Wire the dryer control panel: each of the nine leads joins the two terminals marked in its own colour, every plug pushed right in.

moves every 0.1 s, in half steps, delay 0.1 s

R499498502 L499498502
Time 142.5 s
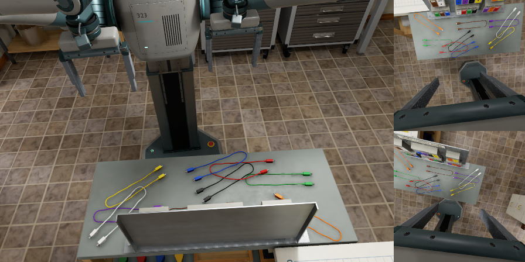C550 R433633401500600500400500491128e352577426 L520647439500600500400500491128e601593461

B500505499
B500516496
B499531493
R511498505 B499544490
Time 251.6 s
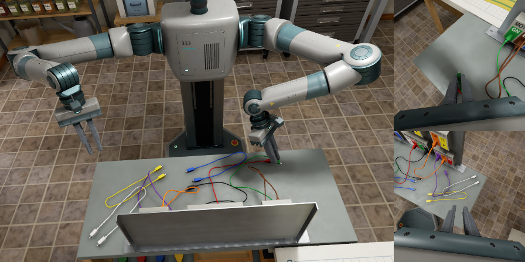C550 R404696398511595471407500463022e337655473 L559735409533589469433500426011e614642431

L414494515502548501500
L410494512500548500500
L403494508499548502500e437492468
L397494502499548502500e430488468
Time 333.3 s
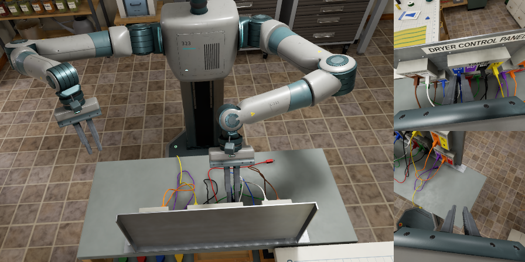C550 R404696398512595471407500463022e337650475 L516709353502583444400500497011e594643420

L503498463
L502498465
L503498476
L503498490
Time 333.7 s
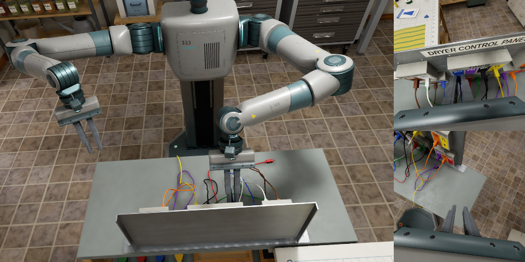C550 R404695398512595471407500462022e337650475 L516709351502584445400500497011e593643420

L503498505
L502498507e505492504
L502498507e504496501
hold
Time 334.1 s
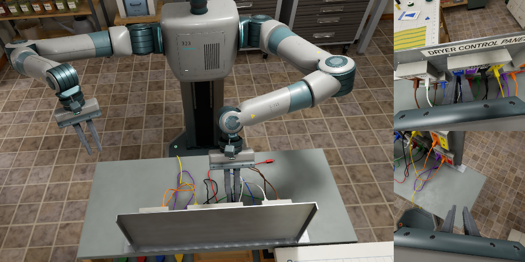C550 R404696397512595471407500463022e337650475 L516709351502582443400500497011e594642420

hold
hold
L500496506500500500511
hold
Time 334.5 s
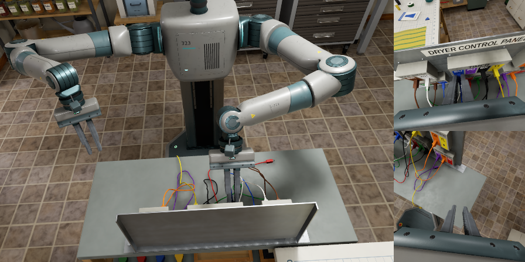C550 R404696398512595471407500463022e337650475 L516709351502582443400500497022e594642420

R506498502500502500500 L502494507
R523506494498510499500 L505482516
R545516484496520499500 L511464531
R565520478492530498500 L528450551502504501500
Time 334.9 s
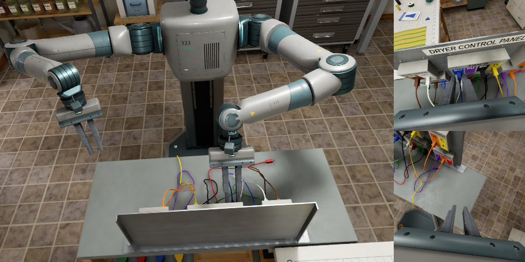C550 R407697397510595470405500467022e338649473 L516707354502582443400500497022e595641421

R579518474490538497500 L551444564506506500500
R588514473488542498500 L576452572508508500500e583470551
R595508469488542498500 L593464573510510501500e598480562
R604504463487542500500 L604480570513512500500e607496568
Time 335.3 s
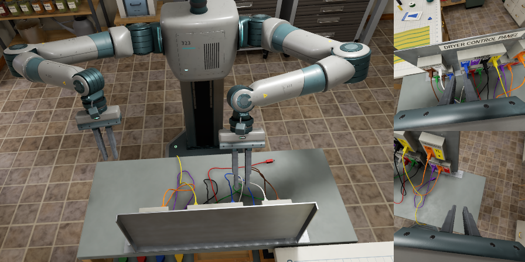C550 R421700391503593462400500491022e346646458 L527698365499584446400500501022e609635429

R611502459487542500500 L611490568513514500500e609506575
R617504459487542500500 L614494564513514500500e606508583
R620504457487542500500 L614496564513514500500e603512588
R619506459487540500500 L614496564513514498500
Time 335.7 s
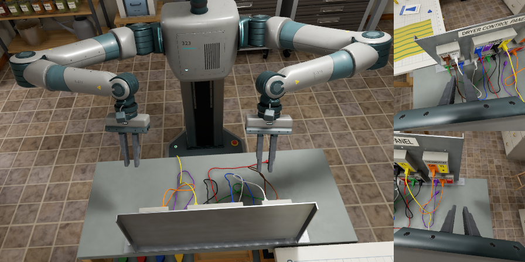C550 R441701383492590457401499517022e365640437 L547697376495588452400500510022e628636444

R617510459489540503500 L612496566513514498500
R614520458489540503500e655492405 L612494564513514498500
R609532458489540503500e662502416 L612494564511514497500
R600548462488542505500e654516428 L612496564511514497500
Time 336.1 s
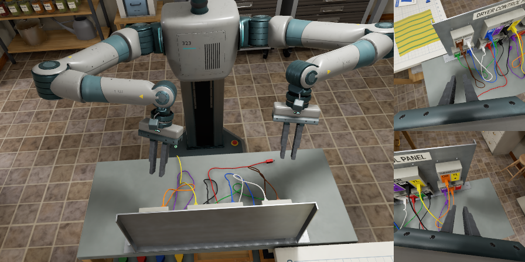C550 R462705376479587455409499540022e392637420 L567696387492591459402500519022e644641461

R588566466488542505500 L610496565511514497500
R565588474490538505500 L608494563514512496500
R544600480491530503500 L605494562512512495500
R521596488493522502500 L592496555512512495500
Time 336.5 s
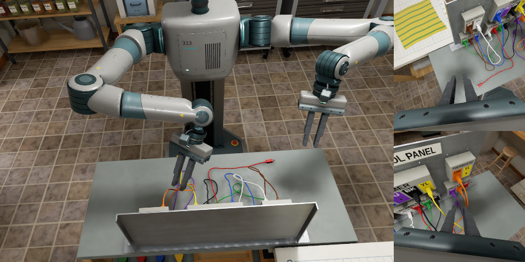C550 R475719370465583456421499561022e415646410 L587696398490594467404500527022e654646478

R508582496496514501500e540554485 L574496546509510497500
R502550501 L543496530
L521496515
R497504501
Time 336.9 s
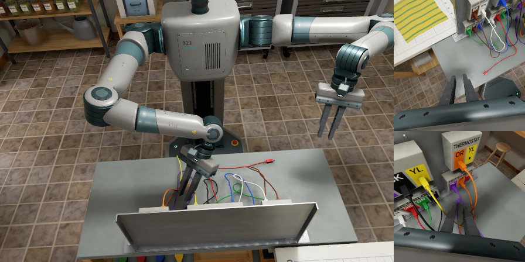C550 R476730369462582457425500566022e420652408 L597696404490595471405499531022e658649487

hold
hold
hold
hold
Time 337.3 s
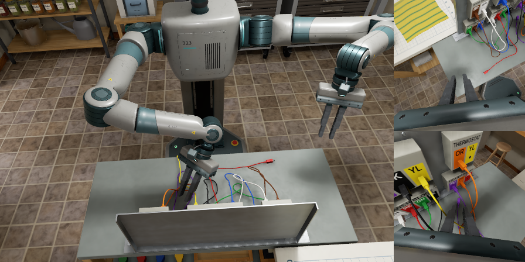C550 R476730369462582457425500566022e420652408 L597696404490595471405500531022e658649487

hold
R495498503 L495498503
L493498502
hold
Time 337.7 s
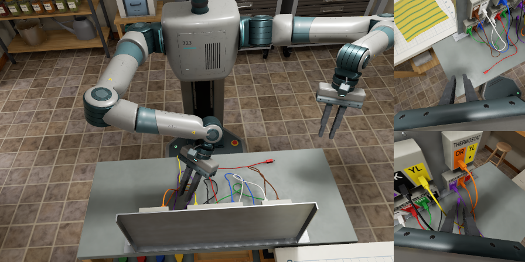C550 R476730369462582457425500566022e420652408 L597696404490595471405500531022e657649487

hold
hold
R492502485500498500500
R489506467500496500500
R486520456498494499500
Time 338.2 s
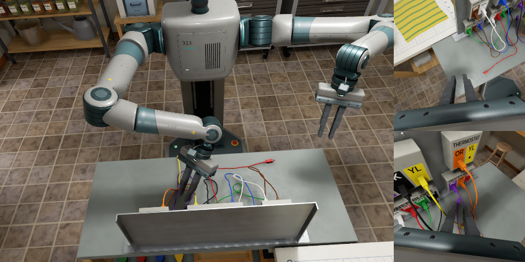C550 R475730368462582457424500565022e419653408 L597696404490595471405500531022e657649487

R488532459498492499500
R492548472
R493556487
R484552497e501530498
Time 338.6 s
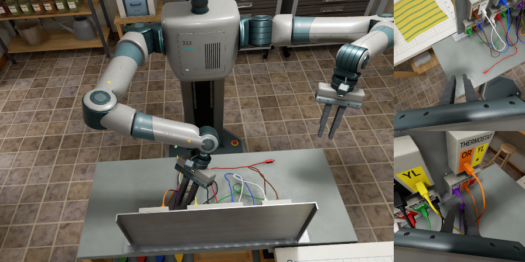C550 R474737361464582455422500563022e418658408 L597696404490595471405500531022e657649487

R473538500
R468528496
R472526496
R480524492
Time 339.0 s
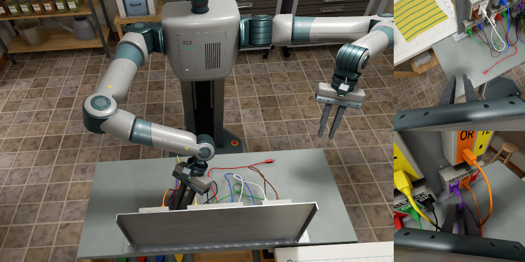C550 R470744360464582455422500562022e415661408 L597696404490595471405500531022e657649487

R486518491
R491512495
hold
hold
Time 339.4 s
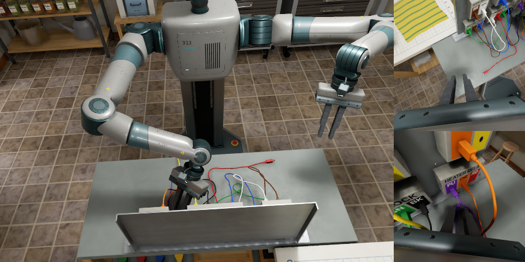C550 R468747359464582455422500562022e414663409 L597696404490595471405500531022e657649487

hold
R499498502500500500478 L497496501
hold
hold
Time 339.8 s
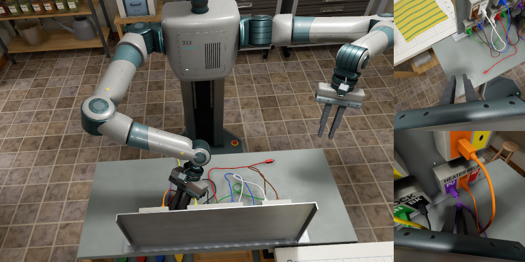C550 R468747359464582455422500562011e414663409 L597696404490595471405500531022e657649487

hold
hold
hold
R511488520
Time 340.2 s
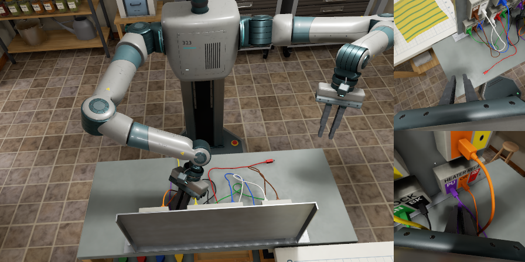C550 R468747359464582455422500562011e414663409 L597696404490595471405500531022e657649487

R526476537
R538460554
R541450557e533468495
R534432546e526460498
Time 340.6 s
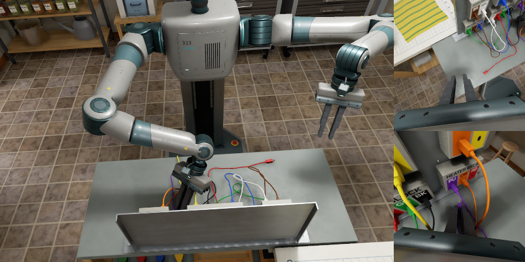C550 R473743365464582455422500562011e417660408 L597696404490595471405500531022e657649487

R524414530500498500500e516450501
R518396516502490501500e498440506
R523386507502480501500e497426510
R530378503500472500500
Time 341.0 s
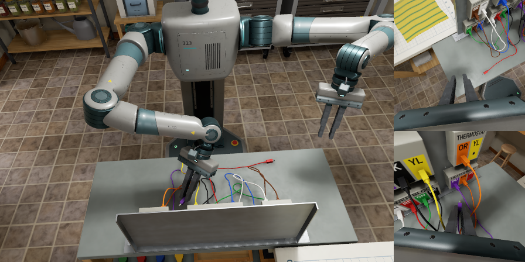C550 R478728370466582454420500559011e418649409 L597696404490595471405500531022e657649487

R537376503500468500500
R542378500500464500500
R546386500500460500500e495434517
R552408499500458500500e498450514
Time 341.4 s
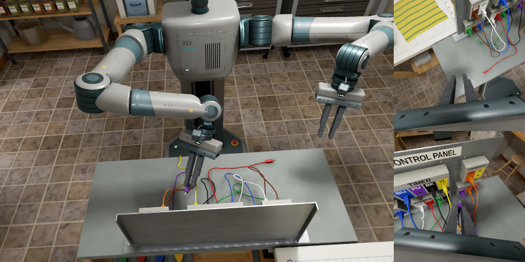C550 R485707370476582448409500542011e417636412 L597696404490595471405500531022e657649487

R559436499498456499500e503468509
R568484498498456499500e511498499
R574522491498456499500e518522491
R571552474500460500500e524540484
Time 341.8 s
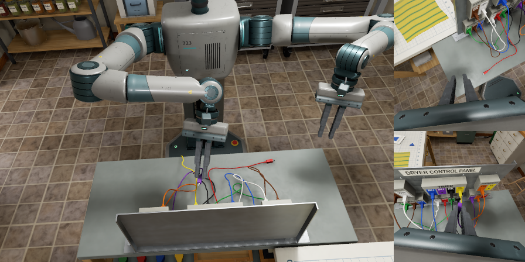C550 R496698369490582443401500517011e418633412 L597696404490595471405500531022e657649487

R560562454501468498500
R540552443501478498500
R522536444499488497500
R508516461498494499500
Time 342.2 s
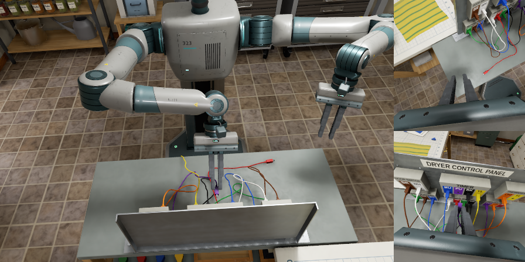C550 R506708361501582443400500498011e422641410 L597696404490595471405500531022e657649487

R500504481
hold
hold
hold
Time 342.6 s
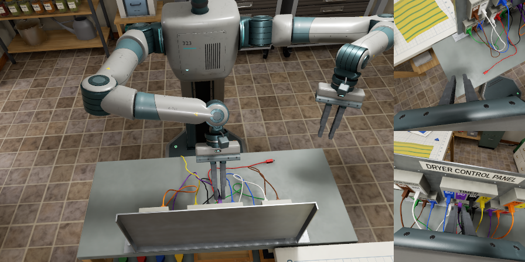C550 R506709357502582442400500497011e422642410 L597696404490595471405500531022e657649487

hold
R499498496
R499498489501500498500
R501498484
R500498481
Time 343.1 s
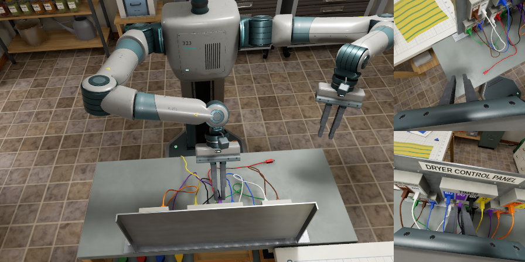C550 R507709356502582443400500497011e422643409 L597696404490595471405500531022e657649487

R498498479
R497498476
R497498470
R498498466
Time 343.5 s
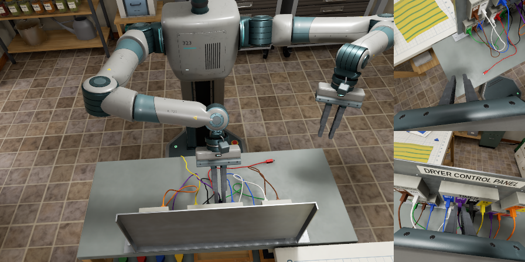C550 R507709353502583444400500497011e423644409 L597695404490595471405500531022e657649487

R497498468
R497498476
R496498492e502496501
R496498507
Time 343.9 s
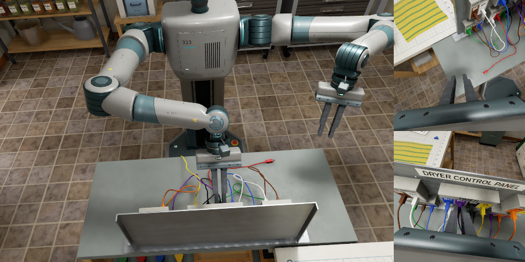C550 R507709352502584445400500497011e423644409 L597695405490595471405500531022e657649486

R495498509
hold
hold
hold
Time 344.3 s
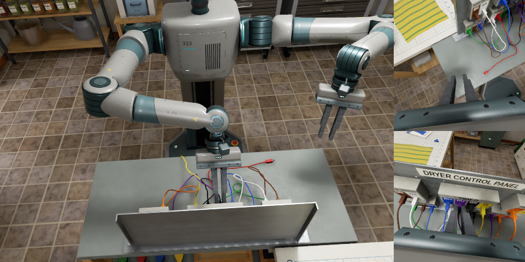C550 R507709352502582443400500497011e422643409 L597696403490595471405500531022e657649486

hold
R496498507500500500511
hold
hold
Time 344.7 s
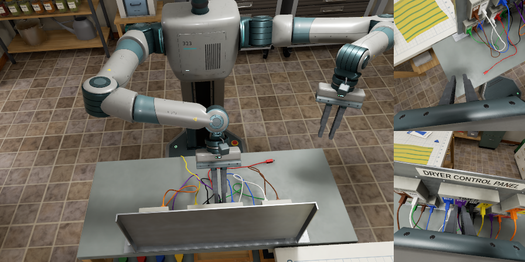C550 R507709352502582442400501497022e422643409 L597696404490595471405500531022e657649487

hold
R499494504
R503480518500498500500
R505462537500492500500
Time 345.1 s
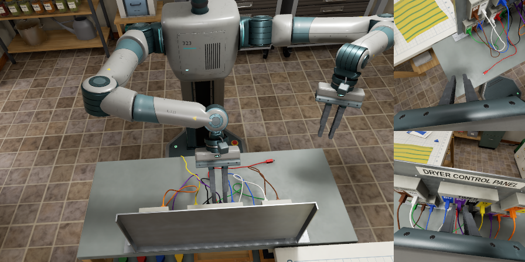C550 R507709353502582443400500497022e422643410 L597696404490595471405500531022e657649487

R514452557500480500500
R525454568500466500500
R534464567500458500500e479480508
R537478562500454500500e479488506
